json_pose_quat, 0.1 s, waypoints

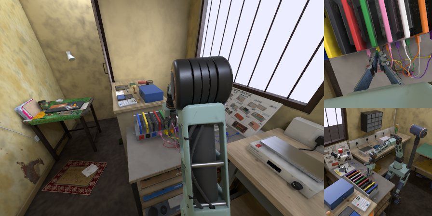R 554 -116 933, 24 0 -97, 1 -100 0, 6. Base. Camera 6 107 1391, 83 -27 -48, -31 -95 0
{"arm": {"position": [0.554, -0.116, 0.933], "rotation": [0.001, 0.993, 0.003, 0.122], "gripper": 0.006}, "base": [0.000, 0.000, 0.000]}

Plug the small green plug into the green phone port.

{"arm": {"position": [0.560, -0.117, 0.932], "gripper": 0.000}}
